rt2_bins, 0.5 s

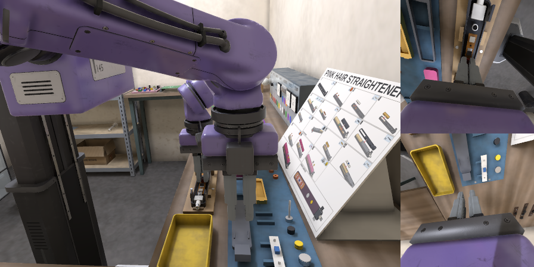R 438 -335 121, 0 0 -100, 100 -3 0, 13. L 356 -67 33, 0 0 -100, -100 2 0, 7. Base. Camera 423 -661 348, -10 94 -32, 99 9 -7

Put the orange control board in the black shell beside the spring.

0 128 128 128 128 128 128 218 128 128 128 128 128 128 196 128 128 128
